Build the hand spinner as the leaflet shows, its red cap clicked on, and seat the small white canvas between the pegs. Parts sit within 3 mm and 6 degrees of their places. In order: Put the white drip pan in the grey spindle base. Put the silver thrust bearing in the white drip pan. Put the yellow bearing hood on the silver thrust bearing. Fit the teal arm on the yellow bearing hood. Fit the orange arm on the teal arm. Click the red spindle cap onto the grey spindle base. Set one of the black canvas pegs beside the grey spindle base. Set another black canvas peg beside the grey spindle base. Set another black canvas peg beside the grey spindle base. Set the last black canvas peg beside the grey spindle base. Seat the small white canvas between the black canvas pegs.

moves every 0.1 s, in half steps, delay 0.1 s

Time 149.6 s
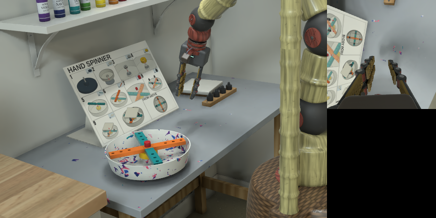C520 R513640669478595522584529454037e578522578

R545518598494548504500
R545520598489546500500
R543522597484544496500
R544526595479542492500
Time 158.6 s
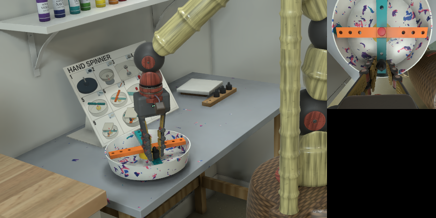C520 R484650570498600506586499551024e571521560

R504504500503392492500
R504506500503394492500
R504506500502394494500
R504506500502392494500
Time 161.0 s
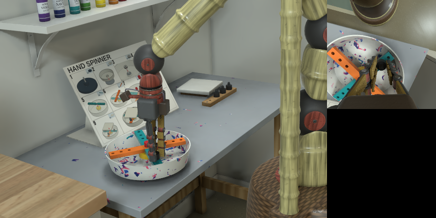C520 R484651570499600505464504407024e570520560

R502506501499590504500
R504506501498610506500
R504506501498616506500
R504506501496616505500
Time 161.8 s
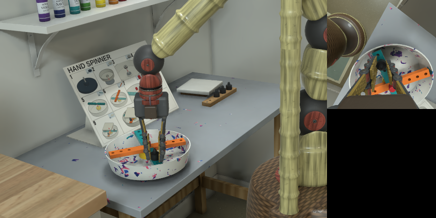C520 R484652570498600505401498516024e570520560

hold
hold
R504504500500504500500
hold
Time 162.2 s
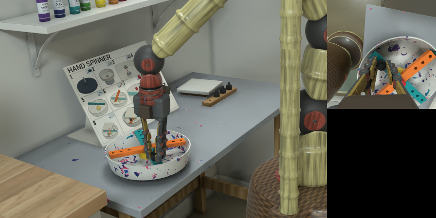C520 R484652570498600505410497544024e570520560

R504506500500502500500
R504504500
R504500501496502499500
R504496501492502499512
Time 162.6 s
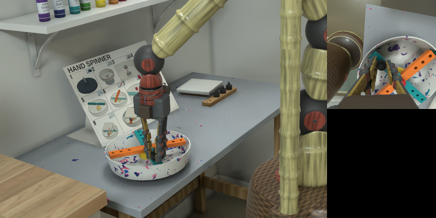C520 R484651570499600505411497545024e570520560

R502496501
R502498501498502499500
hold
hold
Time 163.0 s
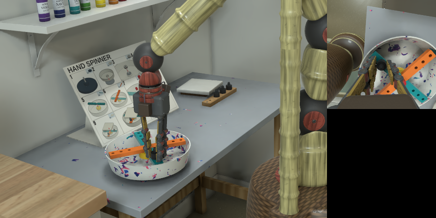C520 R484651570500600501411499546031e569520561

hold
hold
hold
R502474501
R504448501
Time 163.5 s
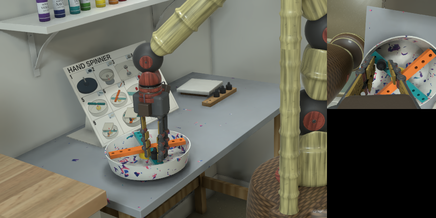C520 R484650570500600501411499546036e569520561

R505442508
R509454516
R513466528
R520476544499502504500
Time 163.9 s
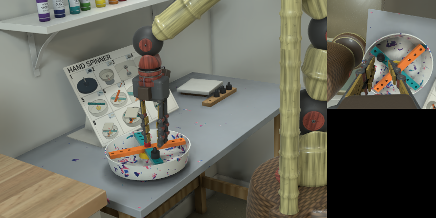C520 R485638574499600501411499546036e577518560

R529482566501506509500
R533484585502508511500
R537488597505510515500
R539492602506510517500
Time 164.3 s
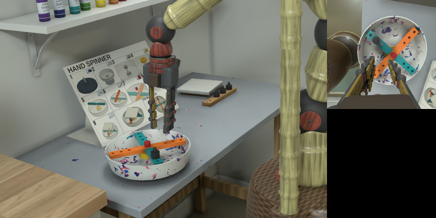C520 R491635591491600502414491551036e586517560

R539494602510512519500
R539498602510514519500
R541500603511514517500
R541500603512514513500
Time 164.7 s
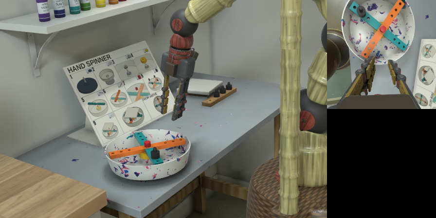C520 R499634612478597508421477557036e592518557

R541502603512514507500
R541504603508514501500
R541506603506516500500
R540508604507516498500
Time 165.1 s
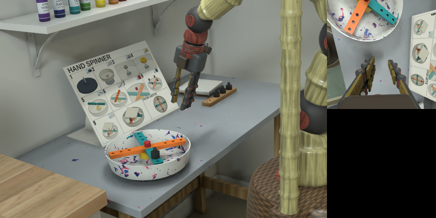C520 R507635634475596515429471564036e589518559

R543510603505516498500
R541510603505516498500
R542512601504516500500
R542514601504516500500
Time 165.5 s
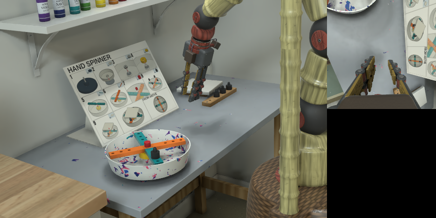C520 R515636656478595520436470571036e583519568

R541516603504516500500
R539516602505516498500
R540518600503516497500
R542520601500514496500
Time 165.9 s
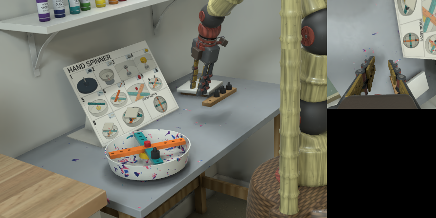C520 R523639677481595524444470577036e579521581

R542522601494514493500
R540524600487514489500
R540526600483514487500
R540526598483512487500
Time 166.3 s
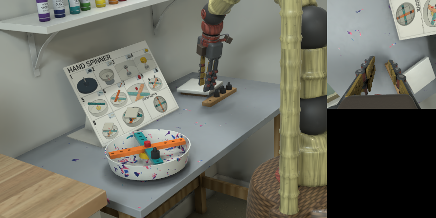C520 R531644699490598516450481584036e573528602

R539528596483510489500
R540528594485510490500
R536536588486510493500
R532538576489508494500
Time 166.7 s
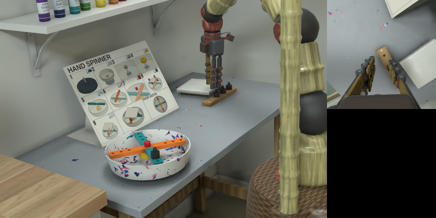C520 R539650719498600503455496589036e570541625

R524536556495504496500
R517528536499502497500
R509516516
R504506506
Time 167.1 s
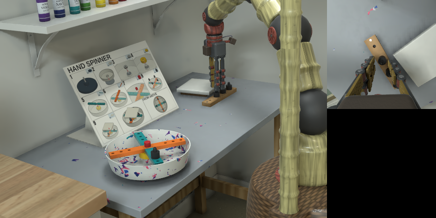C520 R542656727500600499457501590036e569548634

hold
hold
R500520500
R498538499
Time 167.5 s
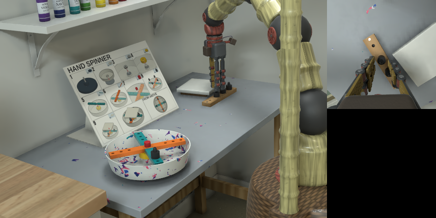C520 R542657728500600500457500590036e569549635

R498544499
R500532500
R503520499
R503508499
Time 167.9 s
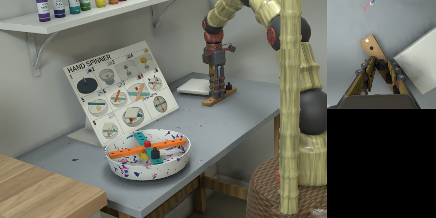C520 R542664728500600500457500590036e568552636

R503502499500502500464
hold
hold
hold
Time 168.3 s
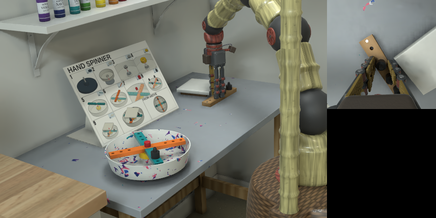C520 R542664727500600500458500591035e568552636

hold
hold
R502502501
hold
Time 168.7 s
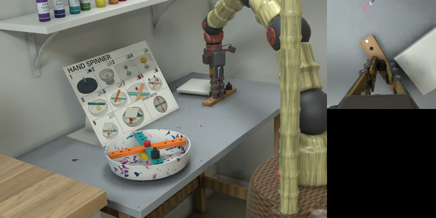C520 R542664727500600500458500591024e568552636

hold
hold
hold
hold
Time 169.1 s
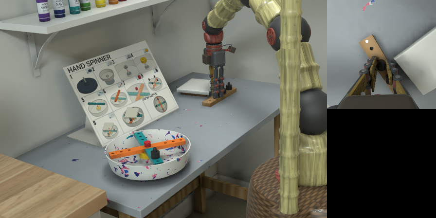C520 R542664728500600500458500591024e568552636

R503488499
R503472499
R498462493501498503500
R493464485501496503500
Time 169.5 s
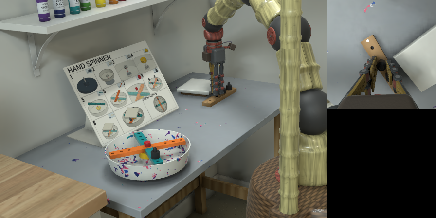C520 R541659727500600500458499591024e569549634

R480466463504490501500
R467466441508484503500
R454468421512480507500
R449468413518476509500
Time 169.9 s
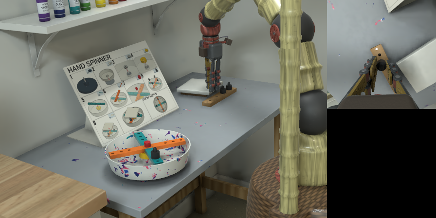C520 R534652715497600507449493586024e569539621

R447470408520472510500
R447472408519470511500
R446474410519468511500
R446476410518468509500
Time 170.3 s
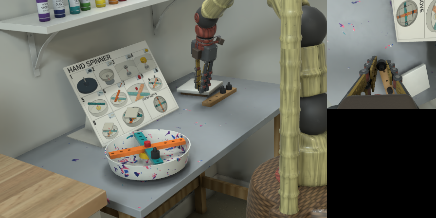C520 R523646696487597521433476570024e571528599

R447478408513466505500
R447478406508464503500
R447480406504464500500
R446482405501464496500
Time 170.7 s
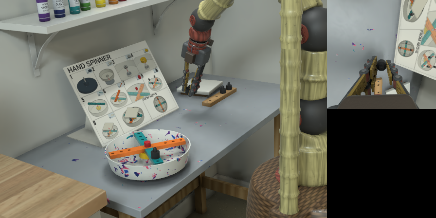C520 R511641675479595525418469548024e575522583

R446484405501462496500
R446486405501460496500
R446486405501460496500
R444488404501460496500
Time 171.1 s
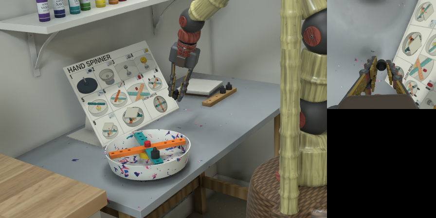C520 R499638655476595521407472522024e577520573

R444490403499460497500
R444490404501462498500
R444492404501462498500
R444494403500462496500
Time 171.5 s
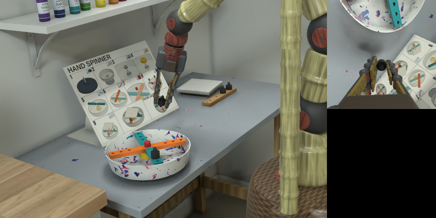C520 R487636634474595516404474494024e578519568

R444498403495462490500
R444504403493464485500
R446508403492466480500
R446512403493468478500
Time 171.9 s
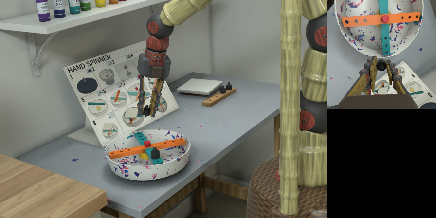C520 R475636613481598507406484469024e571520568

R446514403493470478500
R446518405493472478500
R449524408494474483500
R452528416494478487500
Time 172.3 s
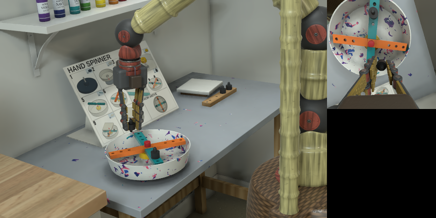C520 R464640593496600502413497450024e557523568

R467532439496486492500
R481532465499492497500
R492520486
R499506497e487512501
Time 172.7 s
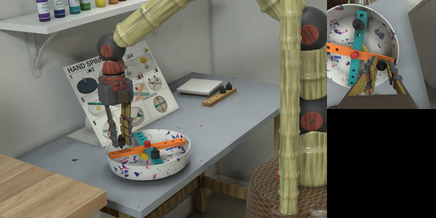C520 R459646584500600500417500444024e549526566

R502500501
hold
R502502501
R503506499
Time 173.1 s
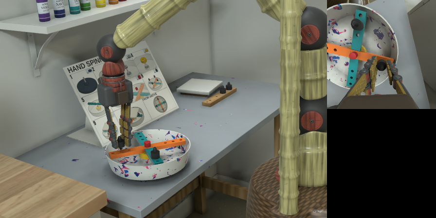C520 R459646584499600500417500444024e549526566

R503510499
R503512499501508498500
R503510499501520496500
R501508498502542494500
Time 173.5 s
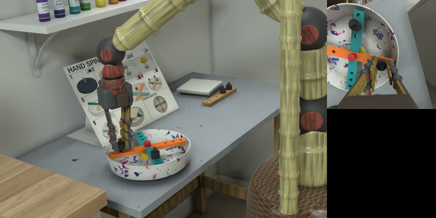C520 R459648584501600501413501450024e547527567

R500508500502564494500
R500508500503586497500
R503506499504602500500
R503506499504610501500
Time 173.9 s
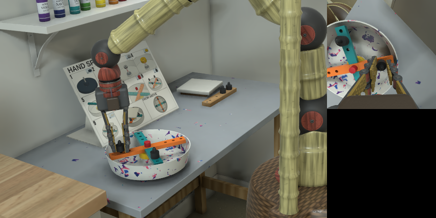C520 R458649584505600502400504508024e545528567

R503506499503610503500
R502506501503610503500
R504506500503612503500
R504506500504612501500
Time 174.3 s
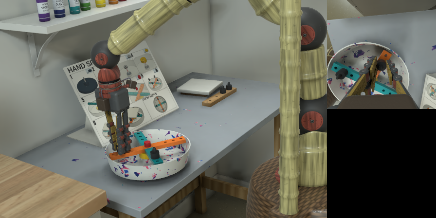C520 R458650584504600502438501579024e545528567

R504506500504610501500
R504506500502610501500
R504506500503612503500
R504506500503612503500
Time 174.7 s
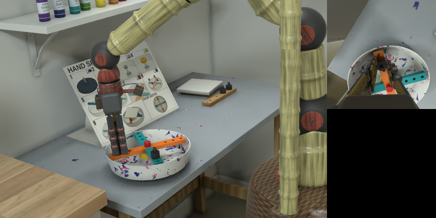C520 R458650584505600502516497599024e544528567

R504506500503612503500
R504506500503612503500
R504506500504610501500
R503508499503610503500
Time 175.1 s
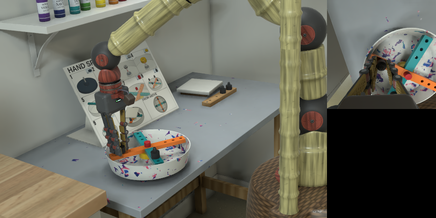C520 R458651584504600502577495563024e544528567

R503508499503612503500
R503506499503612503500
R503506499503604503500
R503506499501564503500
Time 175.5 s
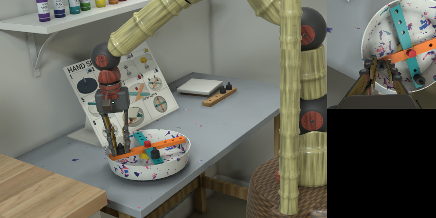C520 R458651584505600502598495478024e544529567

R503504499499524502500
hold
hold
R500504500498452499500
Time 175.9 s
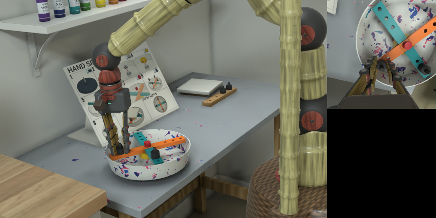C520 R458651584505600501595496468024e544529567

R500506500496406499500
R501506498496388499500
R501506498496386500500
R503506499496384500500
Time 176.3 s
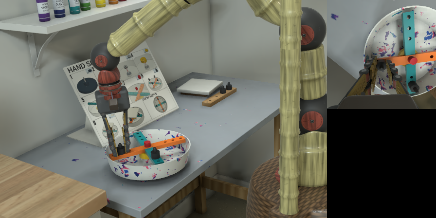C520 R458651584505600502591495540024e544529567

R503506499496384499500
R503506499496384499500
R503506499496392499500
R503506499496430499500
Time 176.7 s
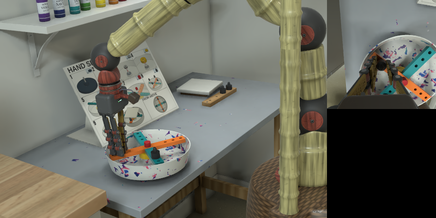C520 R458651584505600502541496591024e544529567

hold
hold
hold
R504500501498498506500
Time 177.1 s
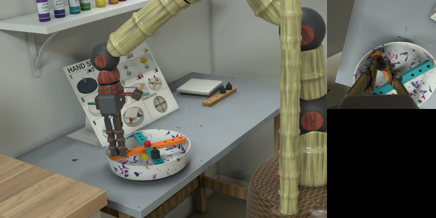C520 R458651584505600501523497597024e543529567

R506494502498498510512
hold
hold
hold
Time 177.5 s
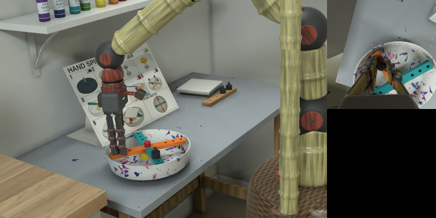C520 R458651584501600501522499598024e546528567

hold
hold
hold
hold
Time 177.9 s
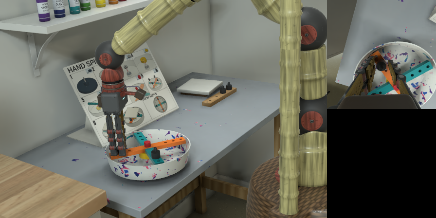C520 R458651584501600501522499598036e546528567

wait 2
R503474499
R504448500
R506440507
R512452515
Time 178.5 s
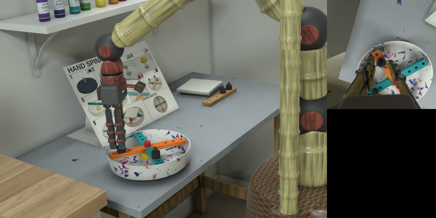C520 R459642584501600501522499598036e550525566

R519466528499506502500
R528474545500514504500
R541480567501522509500
R552484583501530513500
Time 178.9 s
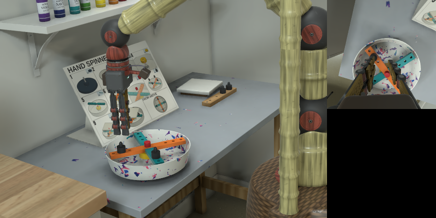C520 R464636594497600501531500595036e558522568

R559488594502536518500
R560492597503538520500
R559494599505542521500
R559496599506544524500
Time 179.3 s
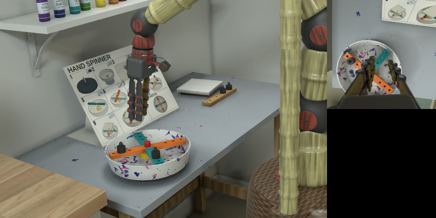C520 R476634614483598505556506583036e571520568

R561498599505548521500
R561498599504550518500
R561502599500550513500
R561502599497552508500
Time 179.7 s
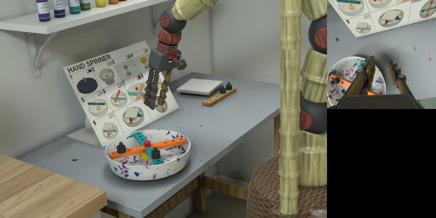C520 R488633635473595514580514558036e579519568

R563506600494554504500
R561508599494554504500
R561508599495554507500
R562510598495554507500
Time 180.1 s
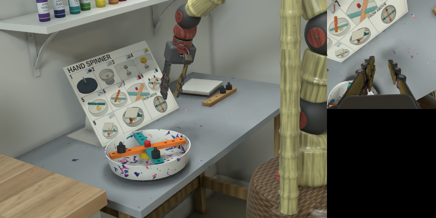C520 R501635657475595519595520522036e578520573

R562510598495554507500
R561512599495554507500
R561516599495554507500
R562518598495554509500
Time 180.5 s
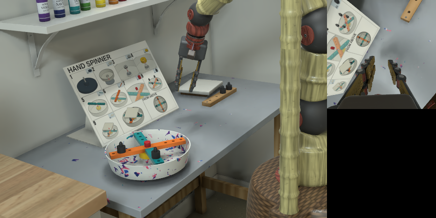C520 R512637675478595523596525487036e576521580

R560518597493552508500
R560520597492550505500
R560522597487550500500
R560524597482548496500
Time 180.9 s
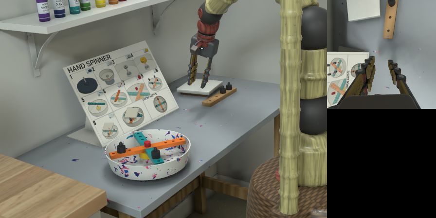C520 R526641698484596523580526446036e574526597

R560526597479546494500
R561528595477544494500
R560528592479540492500
R560530591481538493500
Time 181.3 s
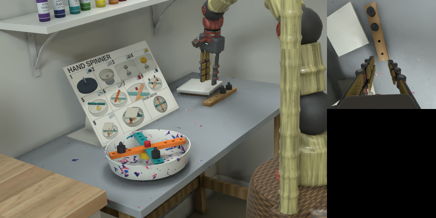C520 R537645716493599512562513422036e572534614

R555536587485534494500
R548542578489528496500
R537540556493520495500
R525530537497512497500
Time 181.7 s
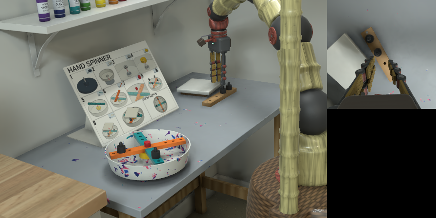C520 R548654735499600500541500409036e572552638

R513516518
hold
R503500499502500501500
R500500500
